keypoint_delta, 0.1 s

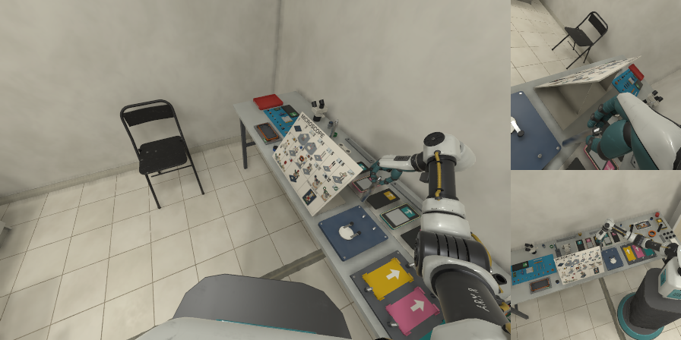R 470 568 436, 0 100 1, -69 -1 72, 12, tips 15 32 124, 23 57 126, 6 60 125, -10 43 56, -22 42 51. Base. Camera 783, 0 76 65, 100 0 0

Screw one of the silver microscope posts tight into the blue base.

R500499496492501509508501492t501514496i499494498m500494498r500499500l500500500 B500500500
